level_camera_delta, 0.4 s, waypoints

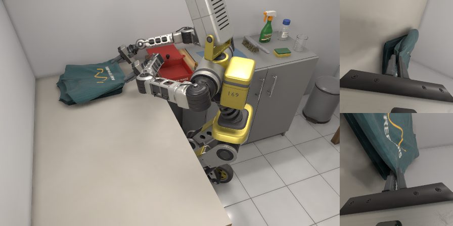R -352 895 1429, -84 50 -19, -49 -86 -11, 6. L -250 889 1240, -85 50 -17, -49 -87 -10, 7. Base. Camera 1748, -1 68 73, 100 1 0

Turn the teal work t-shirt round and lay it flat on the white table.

R469351478500505501499 L455351472500505501501 B500500500
